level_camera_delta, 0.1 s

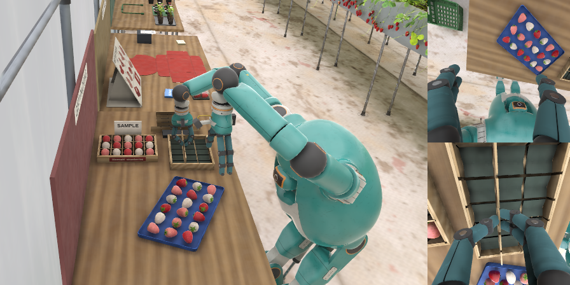R -50 967 1671, 10 100 1, 99 -10 13, 0, tips 0 -7 145, 12 8 146, -12 8 146. L 67 672 1099, 0 100 0, -33 0 95, 126, tips 0 75 145, 12 -74 147, -12 -74 147. Camera 1027, 4 50 87, 100 -8 0

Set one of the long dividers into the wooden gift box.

R500504500t500514492i500489495m500489495 L500500500500500500500
